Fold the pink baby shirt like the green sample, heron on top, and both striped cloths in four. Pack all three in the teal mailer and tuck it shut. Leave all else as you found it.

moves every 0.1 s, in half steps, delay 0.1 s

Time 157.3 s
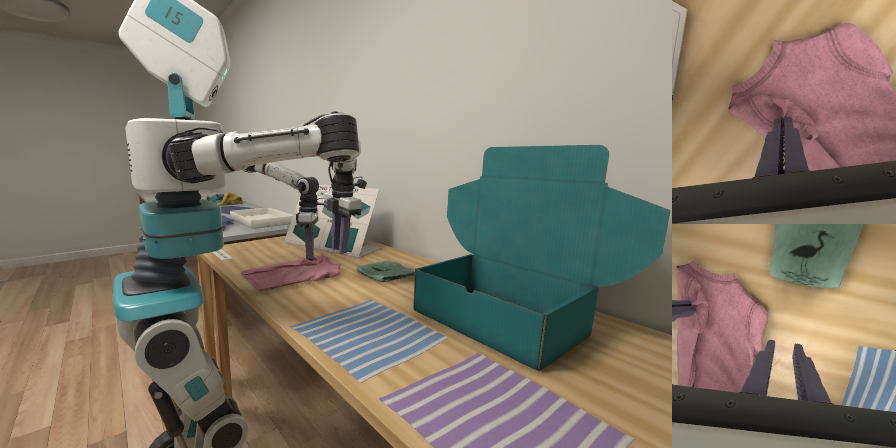C511 R504572510495599509557511419028e501489430 L478591557501600500487500401003e417502597

L503492497
hold
hold
L500500500
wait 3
L502498499500494500500
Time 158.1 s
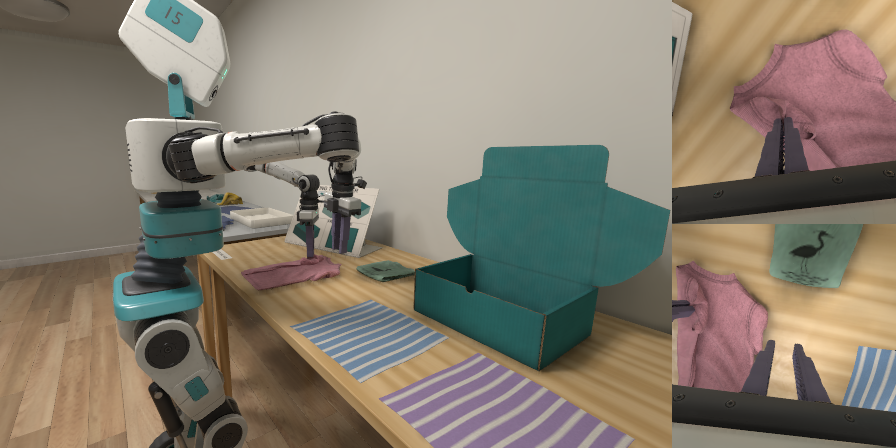C511 R504572510495599509557511419028e501489430 L478590557501600500487500401003e417502597

L503496497501488502500
L505492493501480502500
L506490492500474500500e508486494
Re500494503 L508488491500472500500e508488494
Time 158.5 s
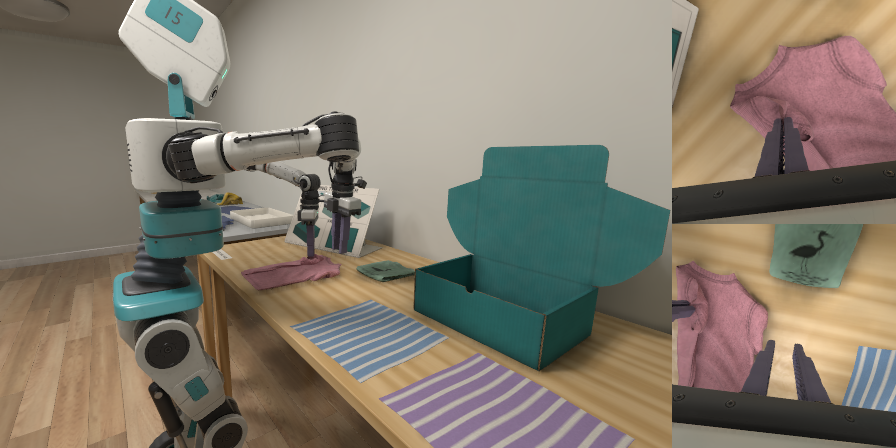C511 R504572510495599509557511419028e501489430 L479589556500600500499500400003e419500595

L507490489500470500500e509492492
L506492492500468500500e509494492
L506494492500470500500e508498494
L508494491500470500500
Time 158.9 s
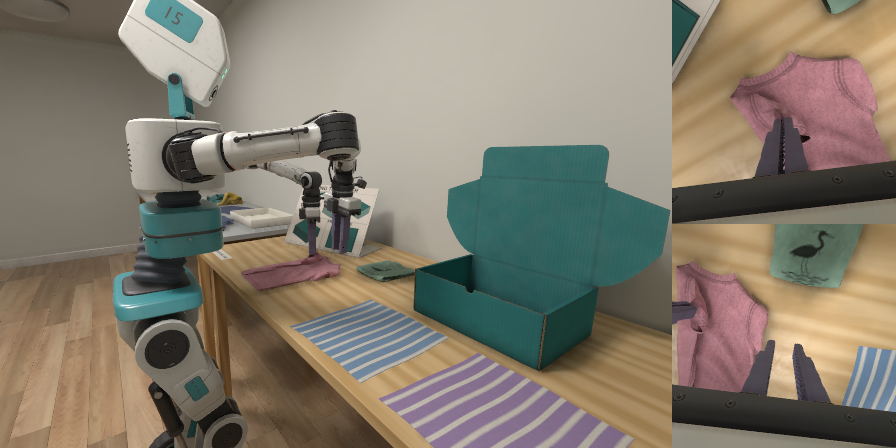C511 R504572510495599509557511419028e501488431 L480587554500600500522500403003e420499593

L508498491500470500500
L508500491500470500500
L506502492500470500500
L508502491500470500500
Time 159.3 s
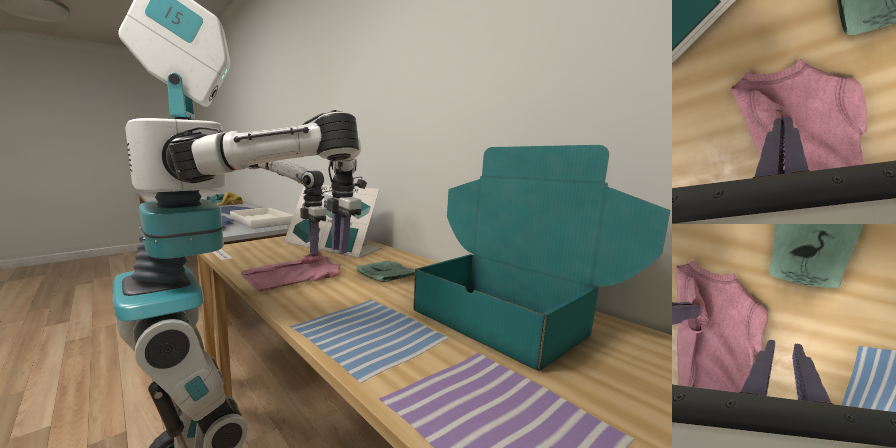C511 R504572510495599509557511419028e501488431 L482586552500600500544500410003e422499591

L508504491500470500500
L508504491500470500500
L508506494500470500500
L508506494500470500500
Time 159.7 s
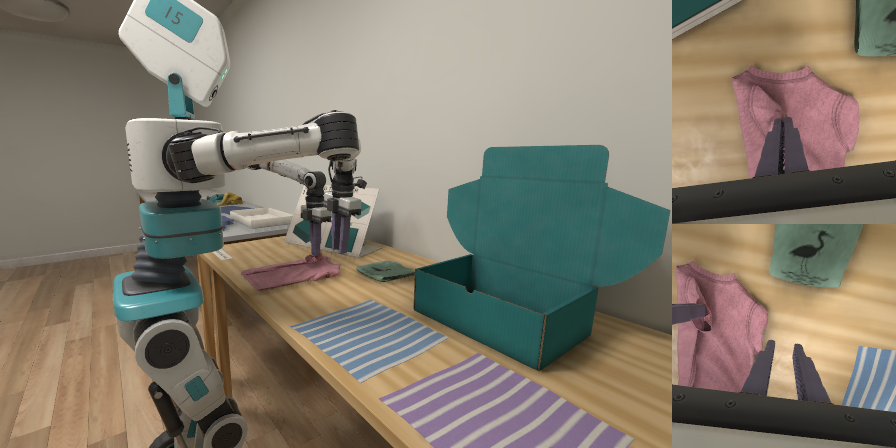C511 R504572510495599509557511419028e501488431 L484587550500600500564500423003e423500589

L509506492500470500500
L509508492500470500500
L506508492500470500500
L505508493500470500500
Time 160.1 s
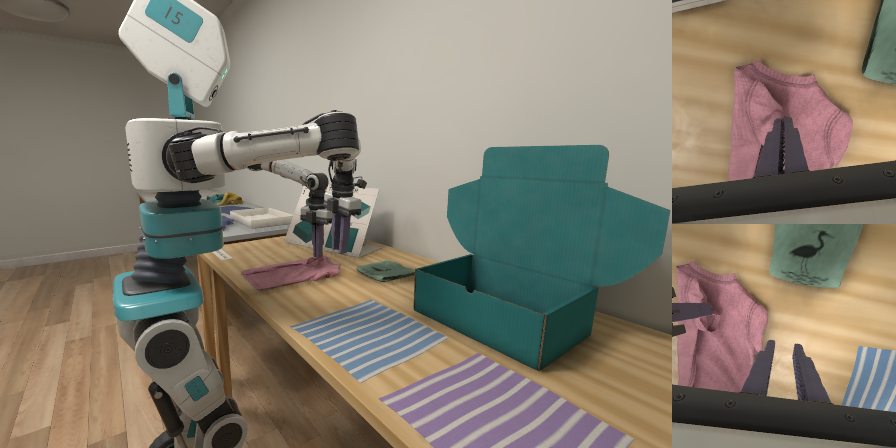C511 R504572510495599509557511419028e501488431 L486589548499600500580501440003e425501587

L506508495502470499500
L508510494502470499500
L508512494500470500500
L506514495500470500500
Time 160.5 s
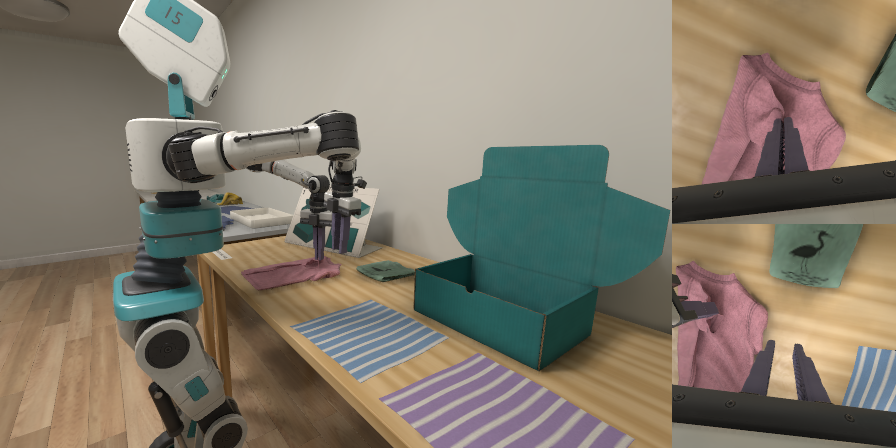C511 R504572510495599509557511419028e501488431 L487591547500600500592500461003e426502585

L505514496500470500500
L505514493500470500500
L505516493500472500500
L505512496500478500500
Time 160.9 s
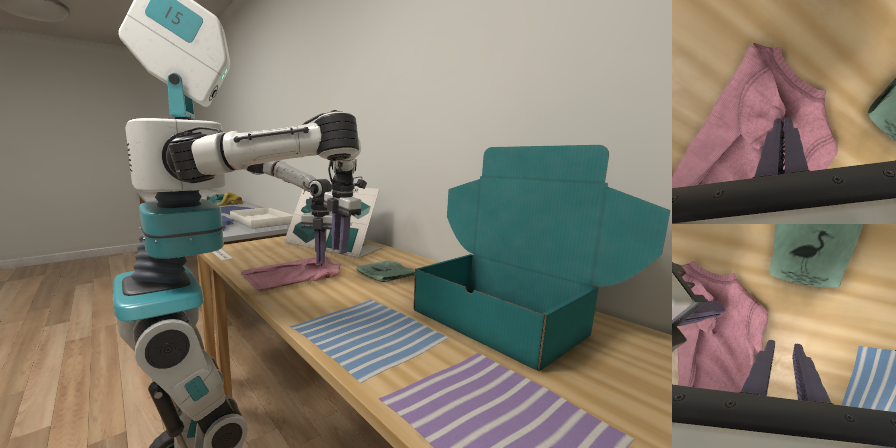C511 R504572510495599509557511419028e501488431 L488594546499600500599501483003e428504583

L503508500500486500500
hold
hold
hold
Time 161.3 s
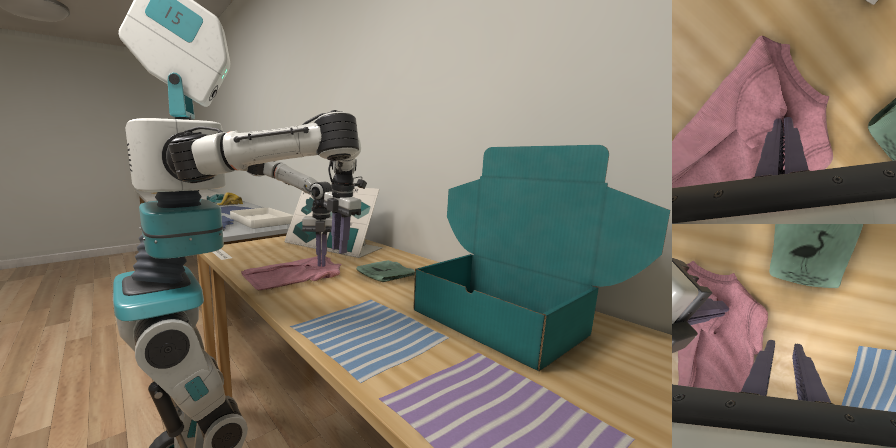C511 R504572510495599509557511419028e501488431 L489595545499600500600501492003e428505582

hold
L500500500500500500521
hold
hold
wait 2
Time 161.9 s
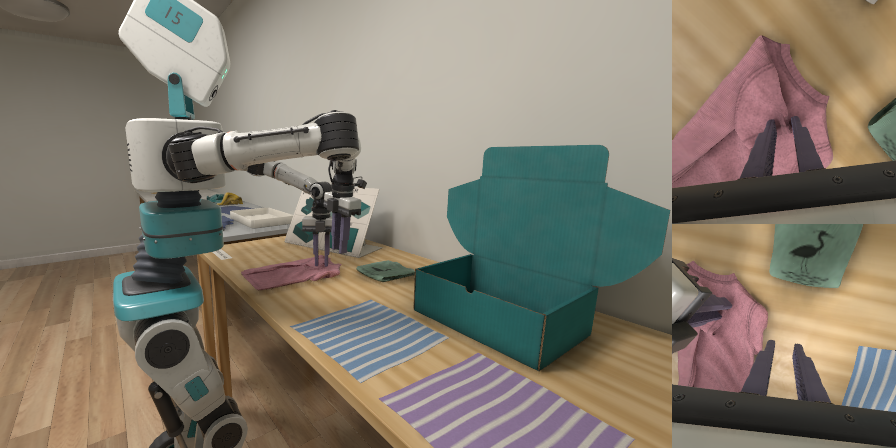C511 R504572510495599509557511419028e501488431 L489595545499600500600501492024e428505582

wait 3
R501500502 L500488500499502498500
L499472498499504498500
R501500502497500500500 L493454498500510500500
R501500502 L485444494500516500500
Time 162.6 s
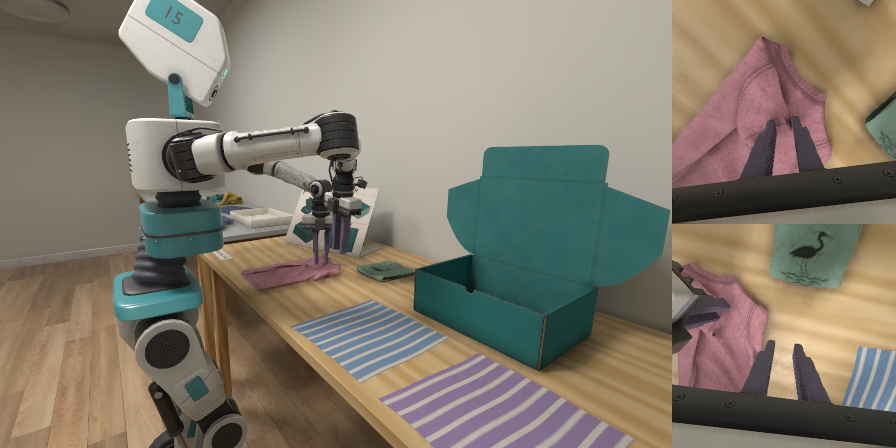C511 R504572510495599509557511419028e501488431 L488591545500600500599500489024e427502584

R503502503 L471446493502520499500
R503502503 L456454490502522499500
R503502503 L439462483501526502500
R503500503 L427466480501528504500
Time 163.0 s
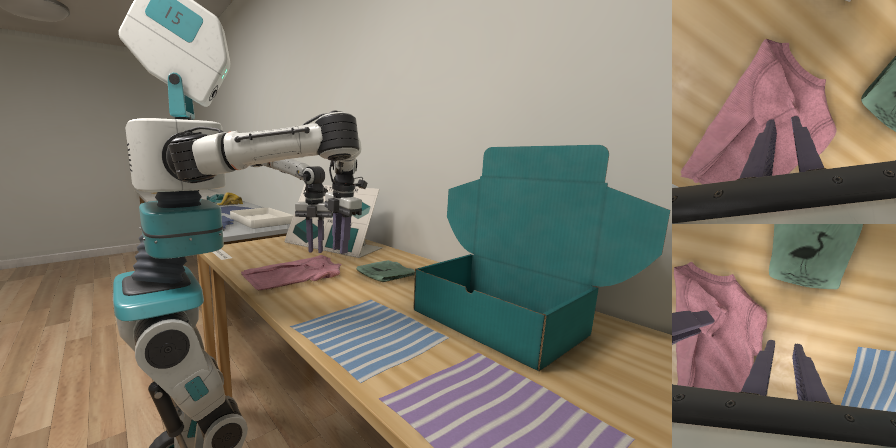C511 R505572511495600508557510419028e501488432 L480580543501600501596499473024e423494590

R503502503 L421472476501528504500e480466519
R501502504 L422478474503528503500e483470514
R501502504 L429486470503528503500
R501504507 L440494464501528504500
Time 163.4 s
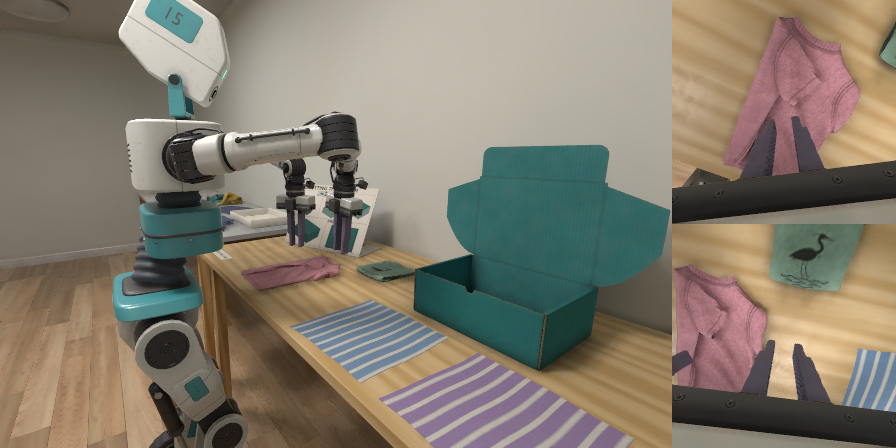C511 R505572512495600508557510419028e501489433 L463574538500600502588501453024e418488594

R499508511501502502500 L451502452502528506500
R495512517 L459506440502530506500
R492518522501502502500 L467508431501530504500
R487522526504504502500 L474512423501530504500
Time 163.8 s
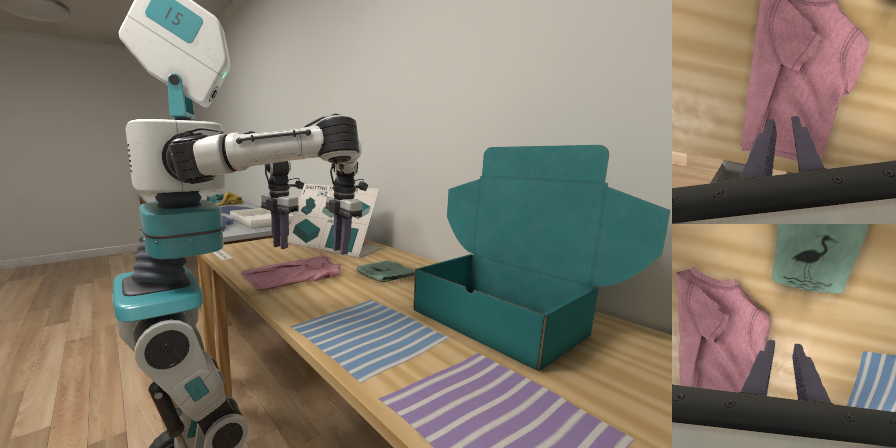C511 R504574515494599509556511418028e502490437 L453575527498600505575505434024e423488588

R487526529504504502500 L480514421501528504500
R487526526 L485516425503524503500
R487528526501502502500 L487522433503518503500
R488530523 L489530442500512503500
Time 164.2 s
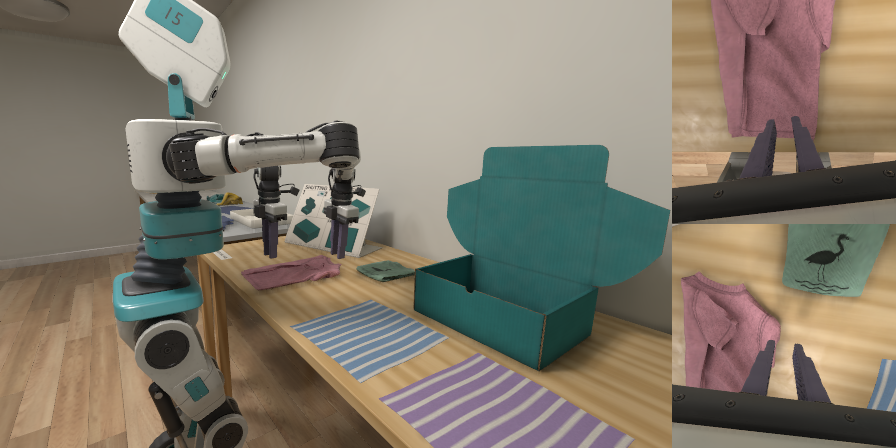C511 R502580521493599511554513417028e502494442 L448578510496600507561508421024e432491573

R490534519 L492544449500510503500
R491538518 L493554457501508502500
R495530512 L497546468
R495518507 L499530483
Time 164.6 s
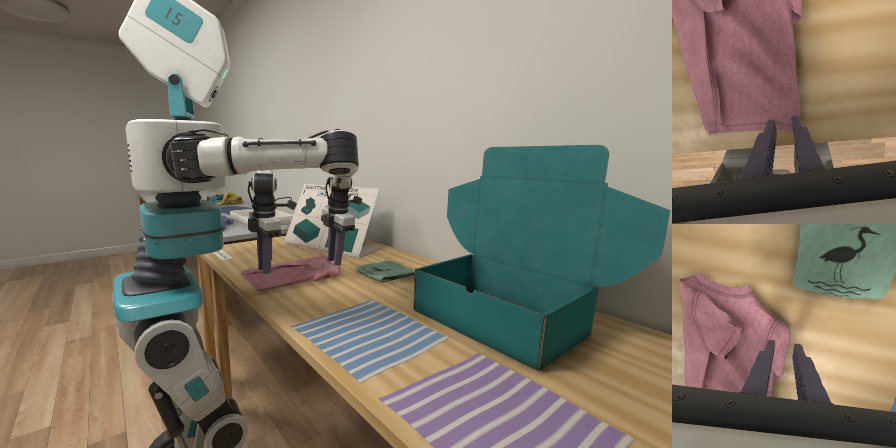C511 R500588525492599511554513417028e502498446 L446588500494599509555510417024e436498563

R498508504 L499514493
hold
hold
hold
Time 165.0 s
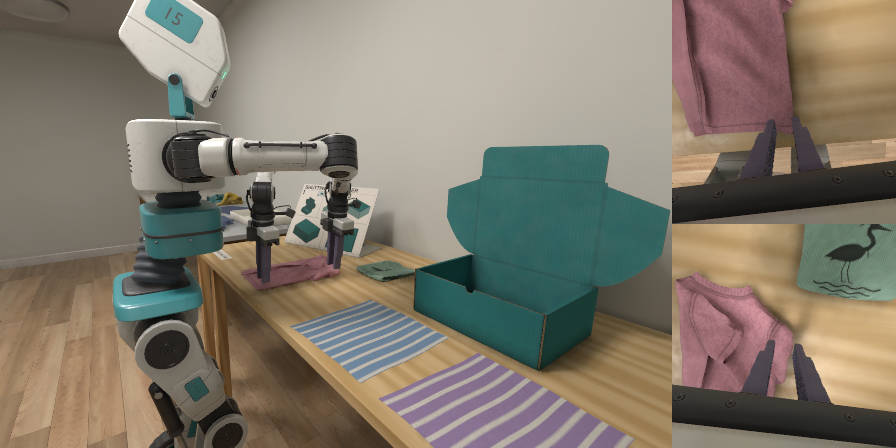C511 R499589526493599511554513417028e502498447 L446591498495600508555510417024e436499562

L500500500
hold
R500502500 L499504498
R501508502 L497506497501502502500
R501512502 L499508496
R500512500 L499510496
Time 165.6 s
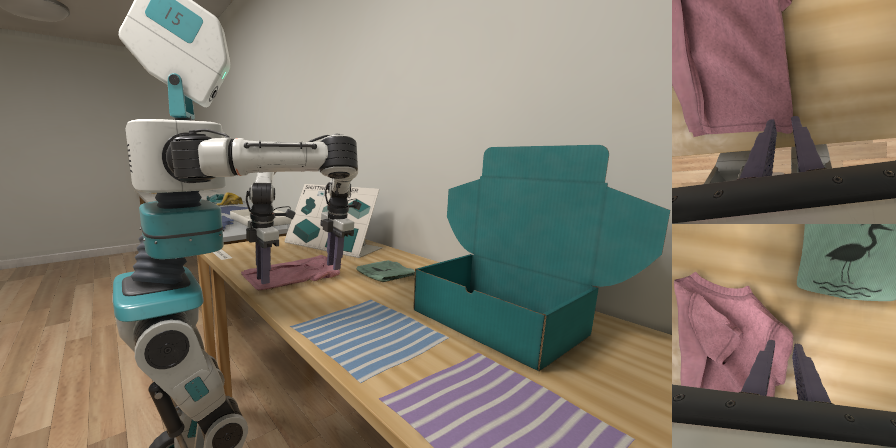C511 R499591526493599511554513417028e502499447 L446592498494599509554511417024e437500561

R500510500 L499510496
R501510502 L499510498
R501510502 L499510498
R498512501 L499510498
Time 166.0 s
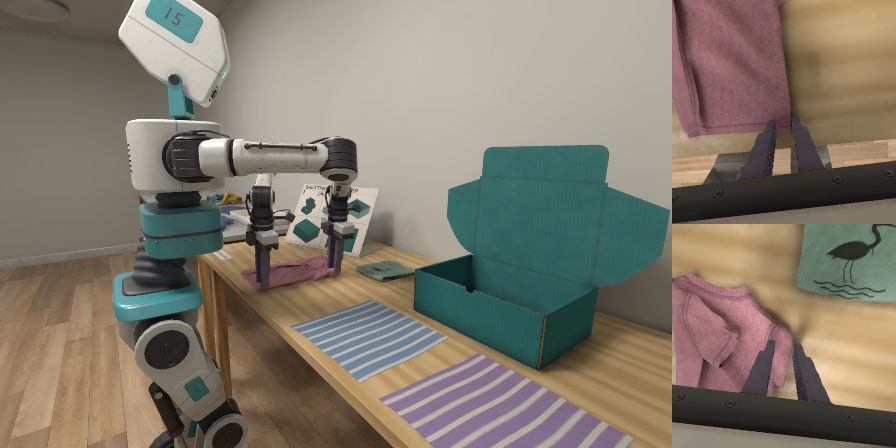C511 R500593526493599511554513417028e502500448 L445594497494599509554511417024e437501560

R500512500 L499510498
R500512500 L499510498
R500510500 L500510500
R500510500 L500512500
